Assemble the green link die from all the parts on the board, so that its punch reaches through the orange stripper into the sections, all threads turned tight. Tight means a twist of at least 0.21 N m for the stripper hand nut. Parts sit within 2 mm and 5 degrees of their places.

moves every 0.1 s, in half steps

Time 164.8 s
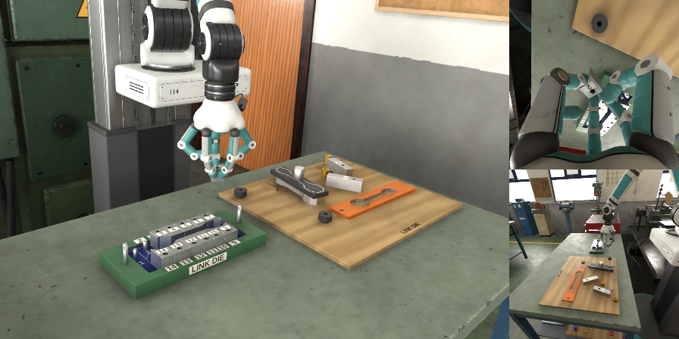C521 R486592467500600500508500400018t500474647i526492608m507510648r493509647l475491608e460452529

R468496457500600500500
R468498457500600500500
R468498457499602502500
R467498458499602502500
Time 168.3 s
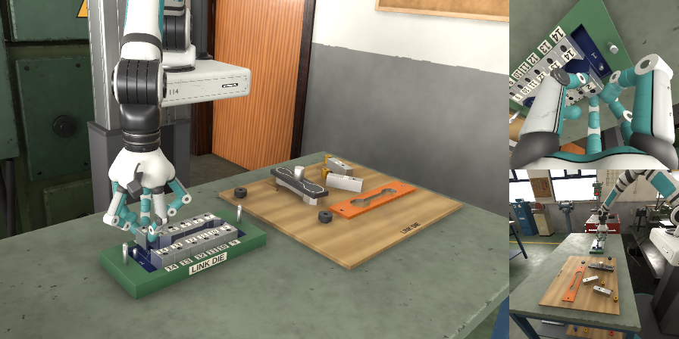C521 R458604426499600501432499574018t500474647i526492608m508509648r493509647l475491608e452472500

R499506502
R499506502
R501506503
R501506503
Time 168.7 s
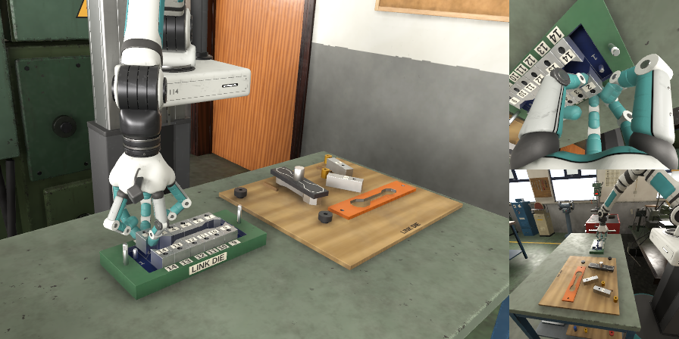C521 R458606426499600501432499574018t500474647i526492608m508509648r493509647l475491608e452473499

R499506502
R499508502
hold
R501500503
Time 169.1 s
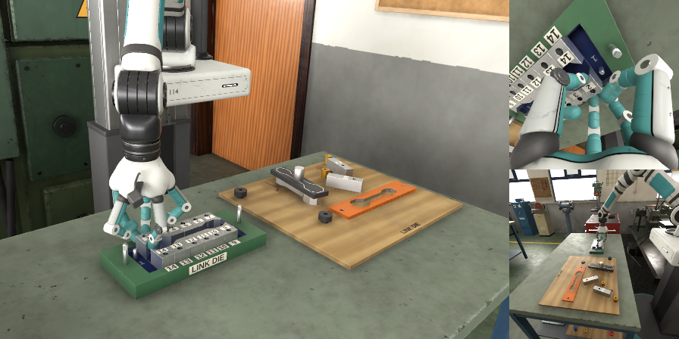C521 R458608426499600501432499574018t500474647i526492608m508509648r493509647l475491608e452474498

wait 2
Rt500492500m505506500r495506500
Rt500489499
Rt500486499m505506500r495506500
R499498502t500496500m504507500r496507500
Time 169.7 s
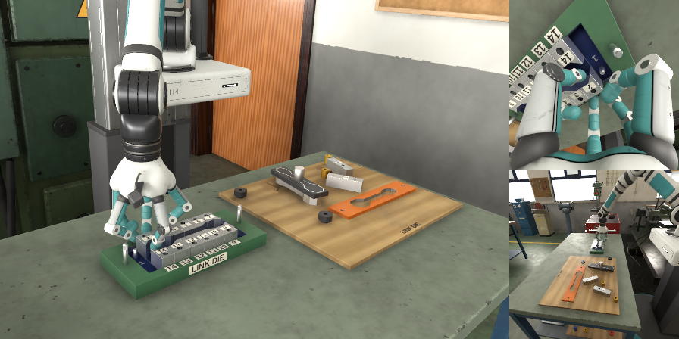C521 R458608426499600501432499574032t500464646i526492608m512514647r489514647l475491608e452474498

Rt500504501m504507500r495507500
Rt500508501
hold
hold
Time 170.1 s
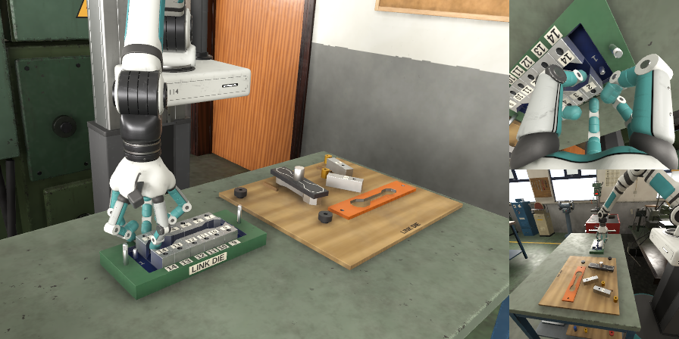C521 R458608426499600501432499574039t500468647i526492608m515521647r485521647l475491608e452474498

Rr500501500
hold
hold
R499488502
R500476504500498500500
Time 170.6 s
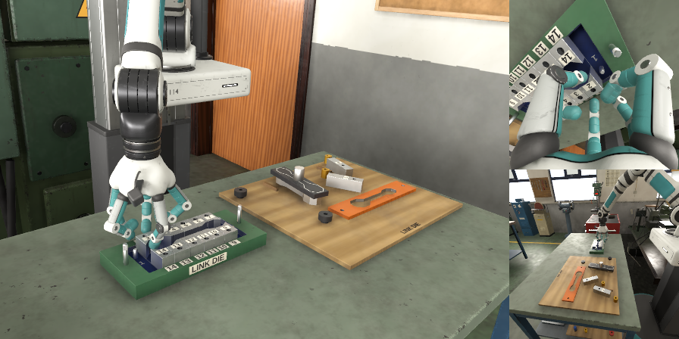C521 R458607426499600501432499573040t500469647i526492608m516521647r485521647l475491608e452474499

R508460512500496500500m500500499
R522450526500492500500
R544450546500478500500
R562458565500462500500
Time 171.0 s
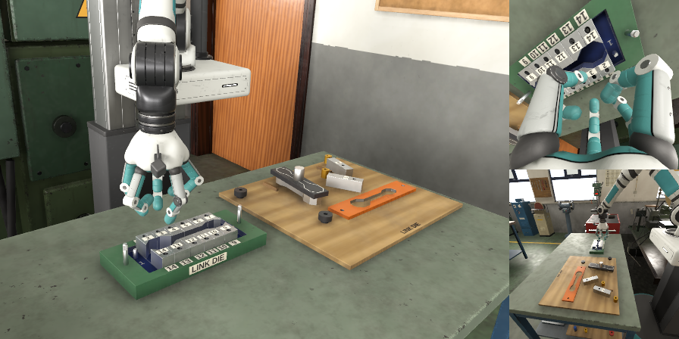C521 R465597433499600500423499564039t500469647i526492608m516521646r485521647l475491608e454466506

R574470576500442500500
R577482582500426500500
R575492581503416499500
R571496575503410499500
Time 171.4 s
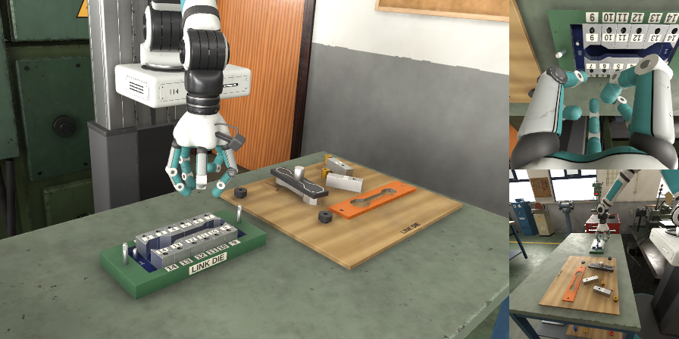C521 R482594451499600500401499511039t500469647i526492608m516521646r485521647l475491608e460459517

R566498571501406498500
R565498568501404498500
R563498567503404499500
R563498567503404499500
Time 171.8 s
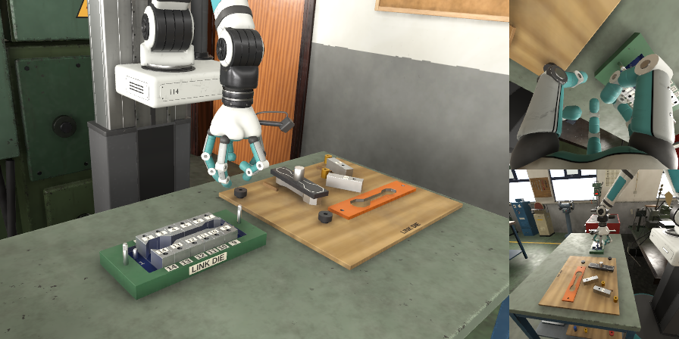C521 R497594466499600500419499442039t500469647i526492608m516521646r485521647l475491608e465455525

R561498567501406498500
R562498565501406498500
R561498567503404499500
R559500566503404499500
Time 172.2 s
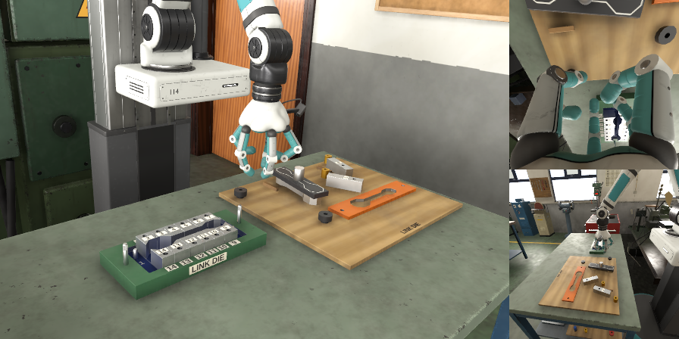C521 R511594481499600500479500402039t500469647i526492608m516521646r485521647l475491608e470453532

R560498564501406498500
R561498562501406498500
R560498564501404498500
R560500564501404498500
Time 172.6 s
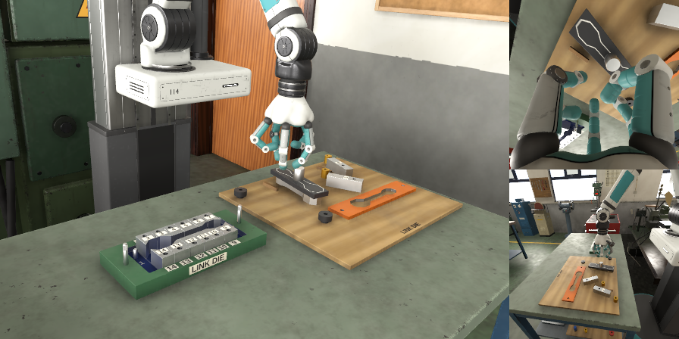C521 R525594495500600499550500413039t500469647i526492608m516521646r485521647l475491608e475453538

R560498564503406499500
R560498564502406501500
R561498567501404498500
R562498569501404498500
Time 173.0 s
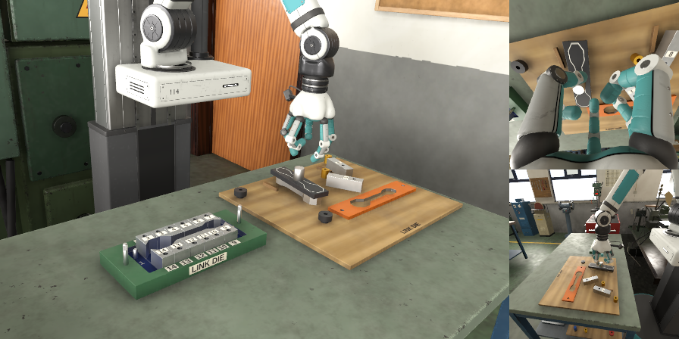C521 R539594509500600500595500469039t500469647i526492608m516521646r485521647l475491608e481454543

R569500574501408498500
R575504579501414498500
R575508579500428500500
R571514575502444501500
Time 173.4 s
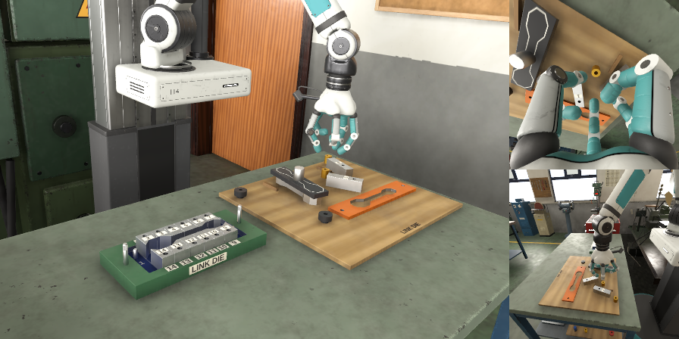C521 R556595527499600499596501529039t500469647i526492608m516521646r485521647l475491608e490457549

R556522562503462499500
R540526545501478498500
R522524524501490498500
R507520509
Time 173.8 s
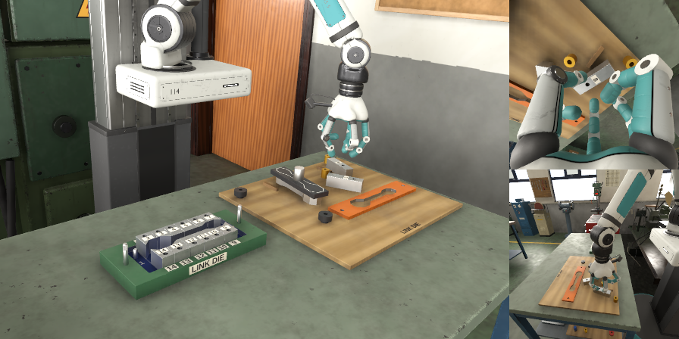C521 R565601535499600500590501543039t500469647i526492608m516521646r485521647l475491608e498462552

R499512502
hold
hold
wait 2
R494498498
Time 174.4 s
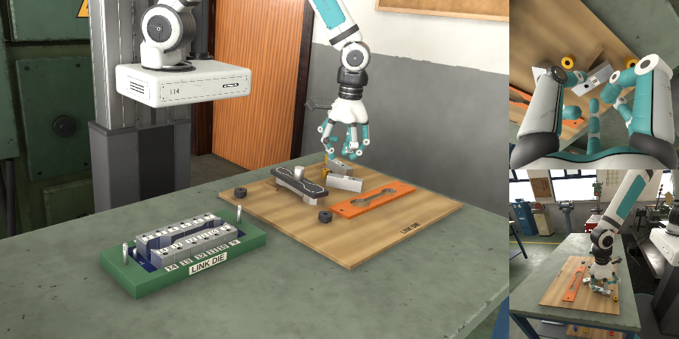C521 R565602535500600500590500543039t500469647i526492608m516521646r485521647l475491608e500463551

hold
hold
hold
R496506498
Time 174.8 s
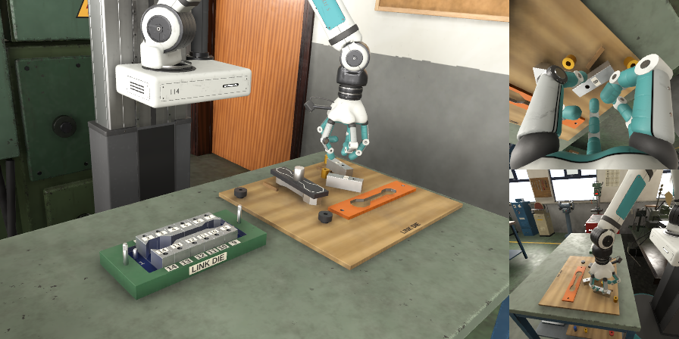C521 R564602535500600500590500543039t500469647i526492608m516521646r485521647l475491608e499463551

R496516498
R498524499
R497526501
R497522501
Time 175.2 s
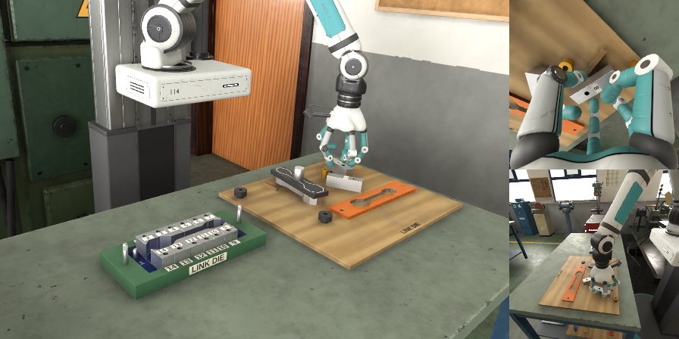C521 R564608535500600500590500543039t500469647i526492608m516521646r485521647l475491608e502465550

R497516501
hold
hold
hold
Rt500512500m495494500r505493500
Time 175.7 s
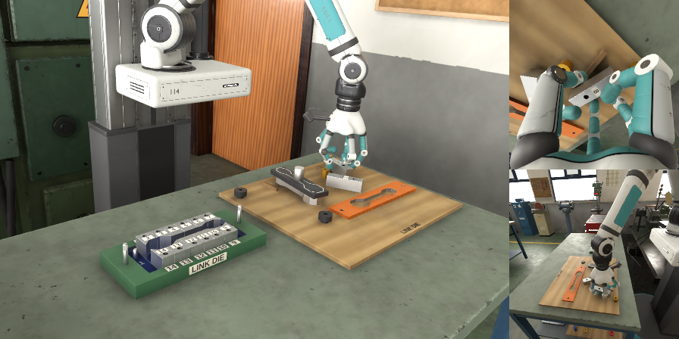C521 R564610535500600500590500543039t500469647i526492608m516521646r485521647l475491608e504466550

hold
hold
Rm498497500
Rt500504499m497496499r502496498
Rt500506498m496494499r503495497
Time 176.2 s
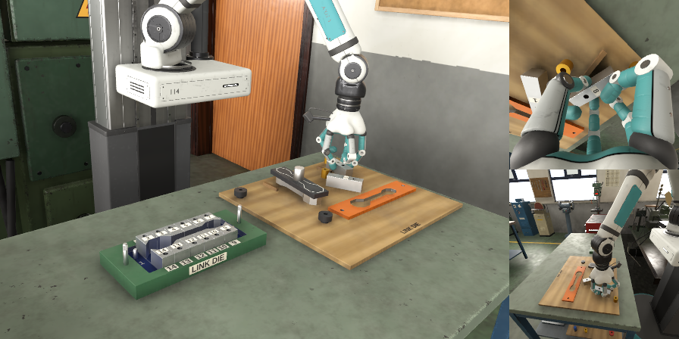C521 R564609535500600500590500543024t500480647i526492608m511516647r488516647l475491608e504466550

Rt500508497m496493498r504493497
Rt500509496m496492497r505492496
Rt500510495m496492496r505492496
Rt500512494m497492495r505491495
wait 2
R498490499
R496476498
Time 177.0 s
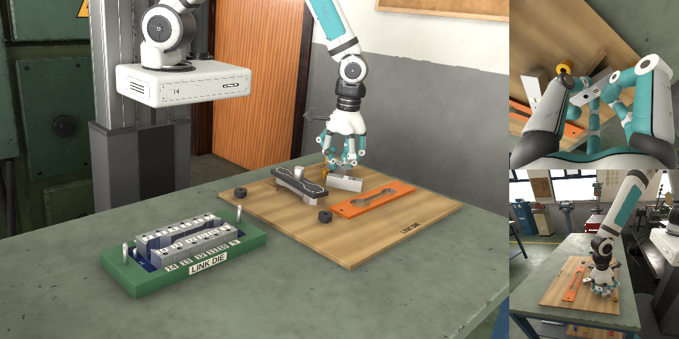C521 R564609535500600500590500543022t500481647i526492608m511515647r490515647l475491608e503466550

R498454499
R496434498
R489420491
R479420478
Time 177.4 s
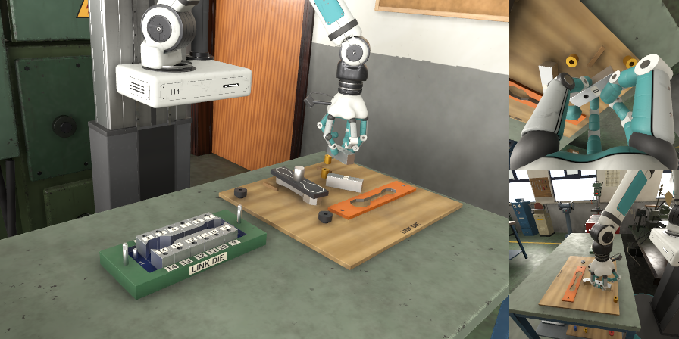C521 R563597534500600500590500543022t500481647i526492608m511515647r490515647l475491608e496460552

R466438458500502500500
R453462441
R440480425500498500500
R431492415500492500500
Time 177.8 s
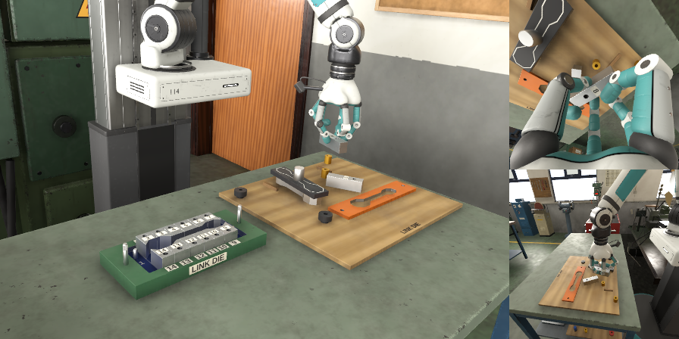C521 R554588521500600500590500543022t500481647i526492608m511515647r490515647l475491608e486454549

R428496412500488500500
R426496411499486502500
R427496409497484501500
R426496411498484499500
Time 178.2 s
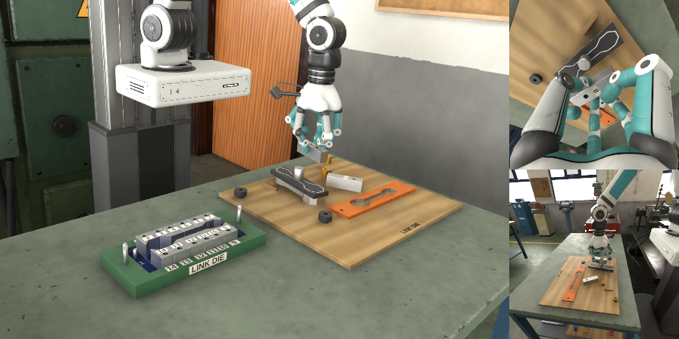C521 R538588501500600501585500552022t500481647i526492608m511515647r490515647l475491608e479453542

R427496411498486499500
R425496408499486502500
R427496409499484502500
R427496409497484501500
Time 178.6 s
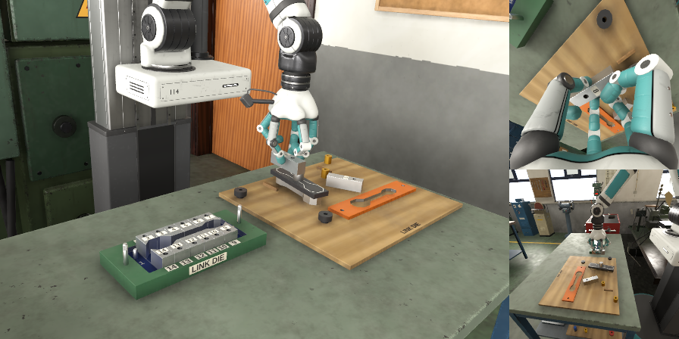C521 R522588481500600501579499562022t500481647i526492608m511515647r490515647l475491608e473453534

R426496411497484501500
R427496411500484500500
R427496409500490500500
R430498413
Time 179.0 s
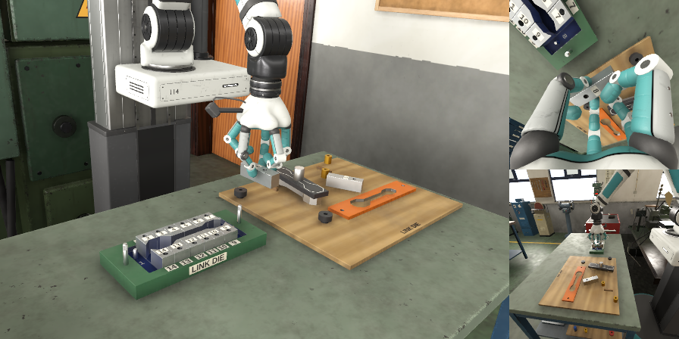C521 R507588461500600501572499570022t500481647i526492608m511515647r490515647l475491608e469456525

R437506422497502501500
R448518437497506501500
R466534458497506501500
R481544477
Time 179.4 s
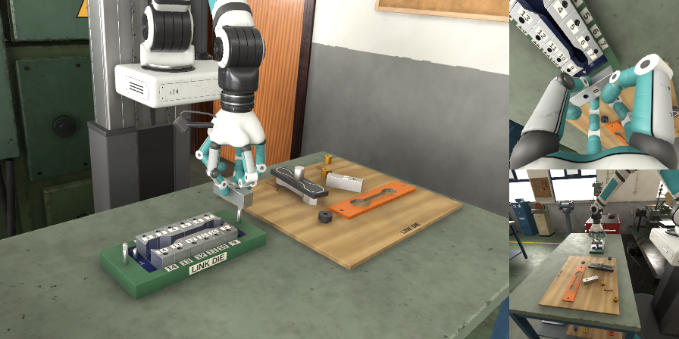C521 R495593447500600500574500568022t500481647i526492608m511515647r490515647l475491608e466461516

R492536492500502500500
R497522501500502500500
R499508502
hold
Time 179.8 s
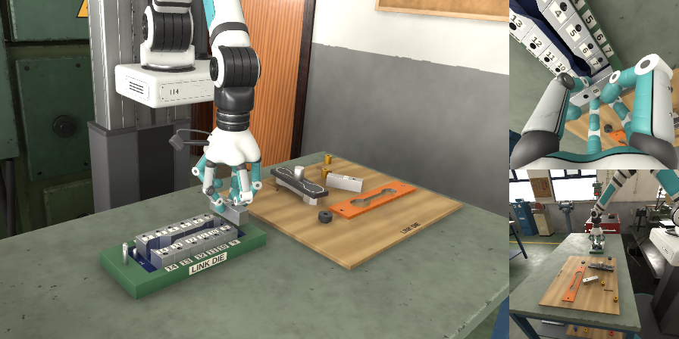C521 R494599446500600500574500567022t500481647i526492608m511515647r490515647l475491608e467464512

hold
hold
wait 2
R500496504
hold
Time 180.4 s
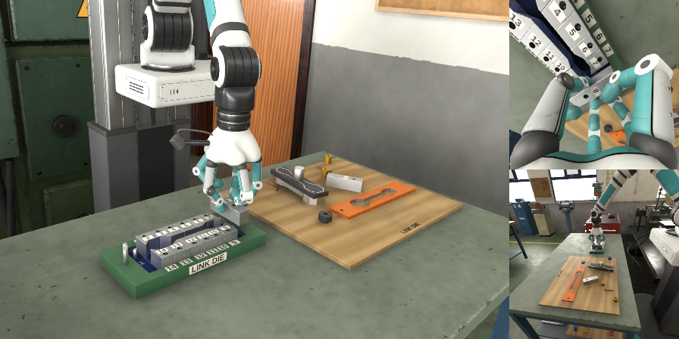C521 R495599446500600500574500567022t500481647i526492608m511515647r490515647l475491608e467464512

hold
hold
R498498499497502501500
R500500500493504501500
R500504500491502501500
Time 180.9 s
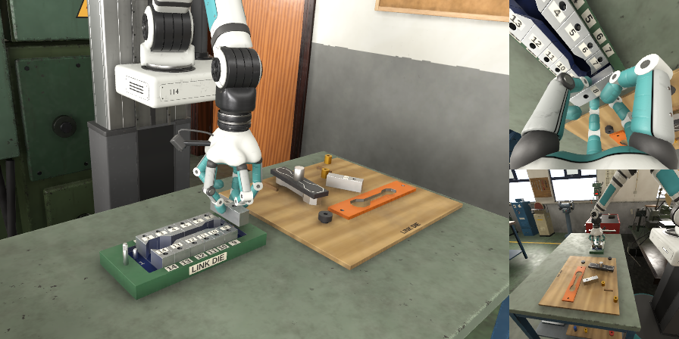C521 R495600446499600498575502566022t500481647i526492608m511515647r490515647l475491608e468464512

R499506502
R497506501
R496506498
R496506498
